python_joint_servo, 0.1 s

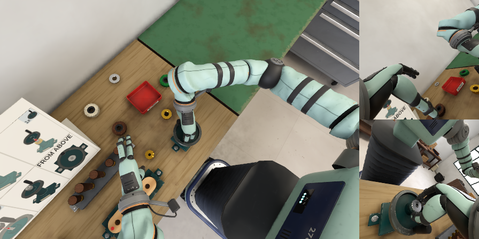R joints 69 30 -47 86 140 -116 -32, 438 -26 116, 0 0 -100, -72 69 0, 22, tips 8 23 104, 17 60 105, 2 55 105. L joints 45 72 -36 133 44 -49 77, 499 142 212, 42 -39 -82, -78 32 -54, 81, tips 13 10 103, 18 -89 104, 3 -90 105. Torso joints 234. Base. Camera 399 123 710, 13 -26 -96, -77 -64 6
right.servo_j([1.210, 0.531, -0.814, 1.493, 2.450, -2.033, -0.565])
right.gripper.move(0.022)
right.move_thumb(0.008, 0.023, 0.104)
right.move_index(0.017, 0.060, 0.105)
right.move_middle(0.002, 0.055, 0.105)
left.servo_j([0.789, 1.248, -0.633, 2.314, 0.765, -0.862, 1.341])
left.gripper.move(0.081)
left.move_thumb(0.013, 0.010, 0.103)
left.move_index(0.018, -0.089, 0.104)
left.move_middle(0.003, -0.090, 0.105)
torso.move(0.234)
base.move(0.000, 0.000, 0.000)

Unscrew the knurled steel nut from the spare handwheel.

right.servo_j([1.182, 0.560, -0.795, 1.557, 2.378, -1.955, -0.492])
right.gripper.move(0.041)
right.move_thumb(0.011, 0.010, 0.104)
right.move_index(0.018, 0.071, 0.105)
right.move_middle(0.002, 0.067, 0.104)
left.servo_j([0.790, 1.248, -0.633, 2.315, 0.765, -0.865, 1.342])
left.move_middle(0.003, -0.089, 0.105)
